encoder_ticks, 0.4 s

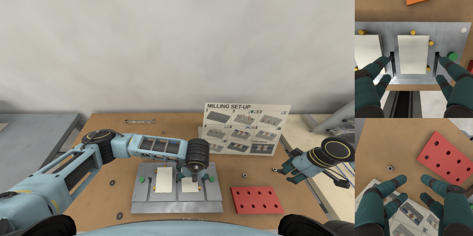R joints 103 117 -116 129 76 -83 -111, 271 -450 158, 0 0 -100, -57 82 0, 22, tips 19 -19 131, 19 19 131, -19 19 131, -19 -19 131. L joints 59 7 -89 111 -121 98 12, 271 -61 123, 1 0 -100, 0 -100 0, 85, tips 19 51 131, 19 -51 132, -19 -51 132, -19 50 132. Torso joints 822. Base. Head 0 50. Camera 129 -3 668, 65 0 -76, 0 -100 0
3216,3384,733,3512,2918,1107,782,22,19,-19,131,19,19,131,-19,19,131,-19,-19,131,2716,2133,1031,3315,673,3158,2181,85,19,51,131,19,-51,132,-19,-51,132,-19,50,132,822,0,0,2048,2047,2614

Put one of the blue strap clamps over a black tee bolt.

3216,3384,732,3512,2918,1107,782,22,19,-19,131,19,19,131,-19,19,131,-19,-19,131,2727,2156,1041,3304,685,3148,2142,65,19,40,131,19,-41,132,-19,-41,132,-19,40,132,822,0,0,2048,2048,2614
